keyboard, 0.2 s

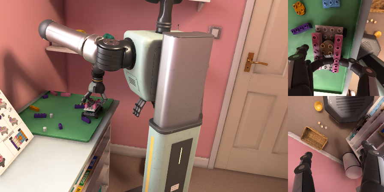R 76 708 1414, 0 100 0, -85 0 -52, 126, tips 0 -75 145, 23 74 147, 0 74 147, -23 74 147. L -226 642 1314, -6 100 2, 99 6 -14, 10, tips 0 16 128, 23 -78 145, 0 -12 130, -23 -78 145. Base. Camera 716, 3 39 92, 100 -9 0

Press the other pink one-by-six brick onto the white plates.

L> r3 x10
